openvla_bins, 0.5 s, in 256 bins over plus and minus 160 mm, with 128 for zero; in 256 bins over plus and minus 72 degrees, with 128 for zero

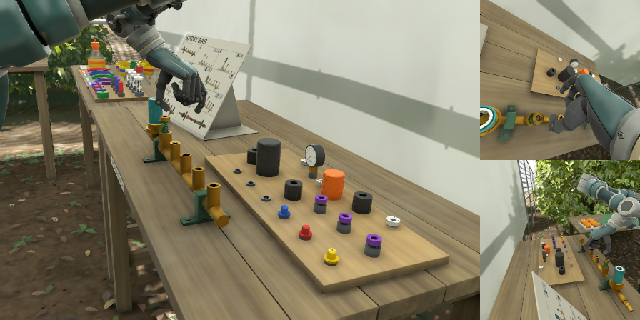R -131 -113 943, -4 94 33, 100 3 1, 35, tips 18 14 117, 17 84 121, 6 45 92, -10 41 66, -21 39 59. Base. Camera 369, 4 -94 -34

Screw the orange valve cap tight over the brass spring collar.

128 128 128 128 128 128 255 126 115 129 131 138 128 129 164 140 128 128 128 128 128 128 128 128 128
